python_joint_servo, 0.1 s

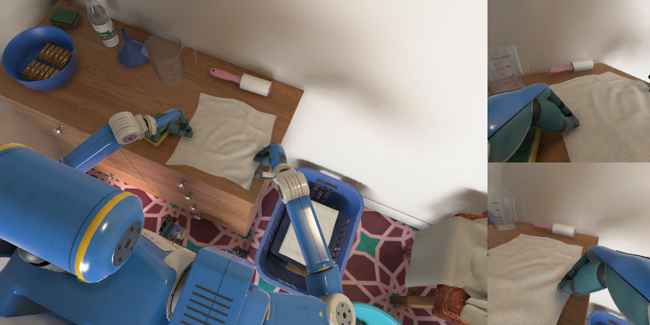R joints 10 55 -23 123 53 -49 53, 500 -146 814, -1 60 -80, 100 5 2, 0, tips 18 39 126, 17 51 125, 6 43 74. L joints 5 35 -19 129 32 -65 57, 483 97 813, 6 -59 -80, -100 -8 -2, 0, tips 18 -42 125, 17 -51 125, 6 -44 70. Torso joints 526. Base. Camera 104 -253 1791, 34 14 -93, 41 -91 2
right.servo_j([0.181, 0.956, -0.398, 2.138, 0.929, -0.851, 0.920])
right.gripper.move(0.000)
right.move_thumb(0.018, 0.039, 0.126)
right.move_index(0.017, 0.051, 0.125)
right.move_middle(0.006, 0.043, 0.074)
left.servo_j([0.091, 0.602, -0.337, 2.255, 0.561, -1.139, 1.002])
left.gripper.move(0.000)
left.move_thumb(0.018, -0.042, 0.125)
left.move_index(0.017, -0.051, 0.125)
left.move_middle(0.006, -0.044, 0.070)
torso.move(0.526)
base.move(0.000, 0.000, 0.000)

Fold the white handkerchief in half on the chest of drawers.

right.servo_j([0.184, 0.953, -0.402, 2.132, 0.926, -0.850, 0.917])
right.move_thumb(0.017, 0.051, 0.122)
right.move_index(0.019, 0.042, 0.122)
left.servo_j([0.093, 0.600, -0.339, 2.247, 0.558, -1.137, 1.000])
left.move_thumb(0.016, -0.056, 0.120)
left.move_index(0.019, -0.041, 0.121)
left.move_middle(0.006, -0.044, 0.067)
